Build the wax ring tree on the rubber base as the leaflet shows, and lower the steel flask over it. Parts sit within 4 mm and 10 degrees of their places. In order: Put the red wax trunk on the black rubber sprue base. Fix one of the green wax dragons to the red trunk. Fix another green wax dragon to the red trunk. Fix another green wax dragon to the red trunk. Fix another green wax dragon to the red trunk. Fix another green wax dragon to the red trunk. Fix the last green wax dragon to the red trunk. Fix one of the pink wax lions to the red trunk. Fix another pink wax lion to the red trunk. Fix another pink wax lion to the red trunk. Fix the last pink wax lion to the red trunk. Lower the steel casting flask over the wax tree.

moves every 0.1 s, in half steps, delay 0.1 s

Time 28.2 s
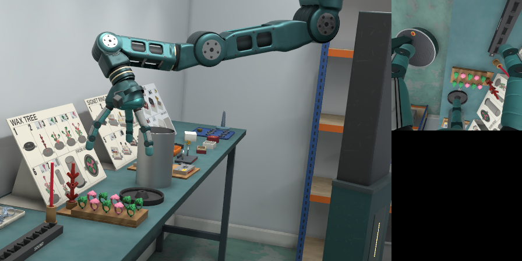C510 R460568575500600500417500555148t500416653i573542653m427542653e507506609

hold
B495500505
B483500519
B468499538
R512496489 B455498552
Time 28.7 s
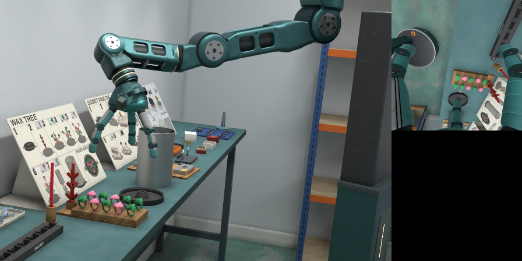C510 R468569565501600499414501550148t500416653i573542653m427542653e514506600

B448497559
B447497560
B453498553
B463499540
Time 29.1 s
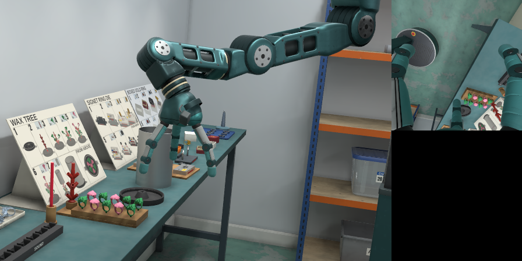C510 R504568529500600501406499534148t500416653i573542653m427542653e540507574

R487502513 B479499523
B496500510
R486504507 B511500511
R488504504 B524500524
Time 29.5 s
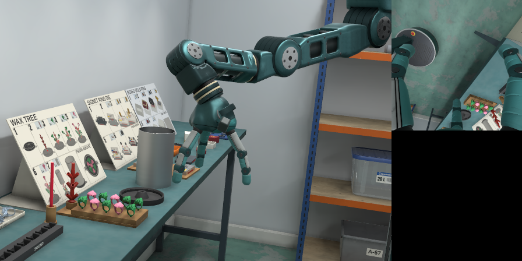C510 R512568523499600500405499530148t500416653i573542653m427542653e547507569

R494502498 B535501539
B545502552
R499502497 B552503560
B559503566
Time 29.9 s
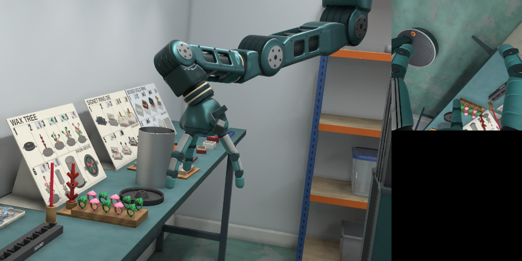C510 R508568510500600500401500515148t500416653i573542653m427542653e535506561

B562504569
B564504572
B562504570
B557503563
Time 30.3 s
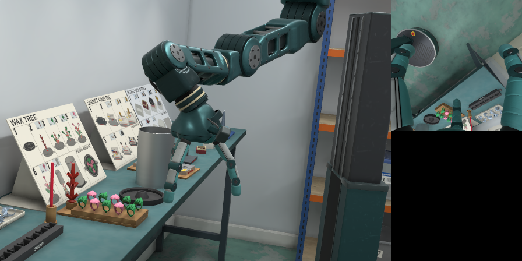C510 R505568492500600500400500493148t500416653i573542653m427542653e521507547

B550503556
B541502547
B531501534
R503496502 B519501520
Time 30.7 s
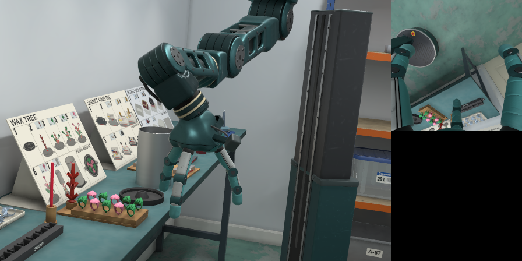C510 R505569478500600500402500479148t500416653i573542653m427542653e514507536

R502496504 B508501508
hold
R505498503
hold
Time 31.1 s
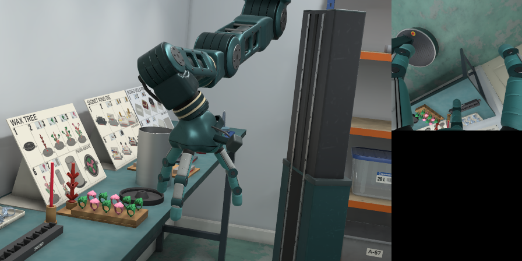C510 R506568478500600500403500477148t500416653i573542653m427542653e513507535

hold
hold
R481504504502508501500t500503500i497498500m503498500 B500500500
R464508512502516504500t500509500i493496500m508496500
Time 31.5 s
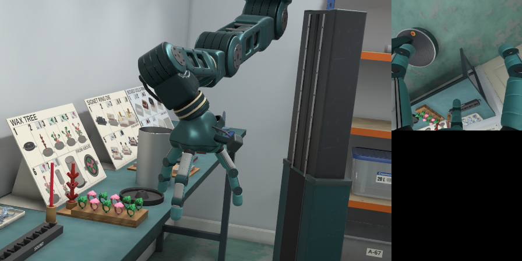C510 R504569478500600501402500480148t500416653i572542653m428542653e512506535

R438512527506530509500t500512500i490494500m510494500
R416520542510544511500t500510500i491495500m509495500
R400526557513558513500t500507500i491495500m509495500
R393530571516568512500t500505500i491495500m509495500
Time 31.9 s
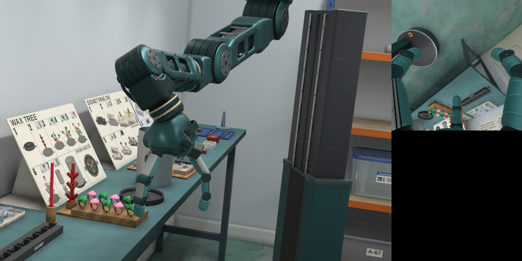C510 R487573486493599509401492511123t500430653i560535653m440535653e505513541

R395528583519572512500t500505500i491495500m509495500
R401524591520572510500t500506500i491495500m509495500
R409518598516572508500t500507500i490494500m510494500
R414516604516570508500t500508500i490494500m510494500
